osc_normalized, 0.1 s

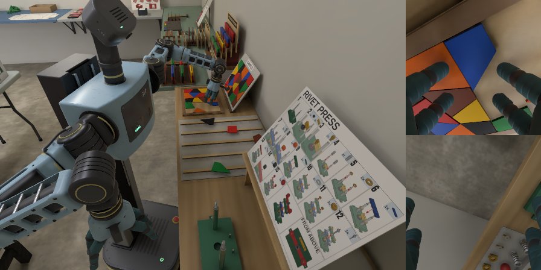R 250 -402 229, -1 0 -100, 73 68 0, 112, tips 19 -66 131, 19 66 131, -19 66 131, -19 -66 131. L 245 585 31, -23 3 -97, -14 -99 0, 46, tips 18 30 131, 19 -31 131, -19 -29 131, -19 29 131. Base. Camera 486 -607 747, -18 75 -63, 97 23 0

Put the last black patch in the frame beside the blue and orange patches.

[0.000, 0.000, 0.000, 0.000, 0.000, 0.000, -1.00, 0.000, 0.000, 0.000, 0.000, 0.000, 0.000, 0.000, 0.000, 0.000, 0.000, 0.000, 0.000, -0.001, -0.002, 0.016, 0.000, 0.000, 0.000, 0.18, 0.000, 0.000, 0.000, 0.000, 0.000, 0.000, 0.000, 0.000, 0.000, 0.000, 0.000, 0.000, 0.000, 0.000, 0.000]
